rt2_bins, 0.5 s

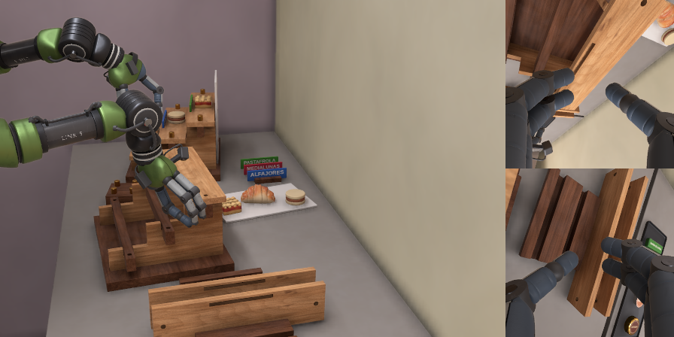R 432 -158 181, 53 -35 -77, 40 -70 59, 22, tips 0 -20 145, 12 19 147, -12 19 147. L 377 146 306, 40 -21 -89, 82 51 25, 30, tips 0 24 145, 12 -23 147, -12 -23 147. Base. Camera 308 -1334 753, 19 91 -37, 98 -21 0

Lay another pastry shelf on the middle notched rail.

0 153 82 114 171 170 91 210 128 128 128 128 128 128 128 128 128 128 128 128 128 128 128 193 128 128 128 128 128 128 128 128 128 128 128 128
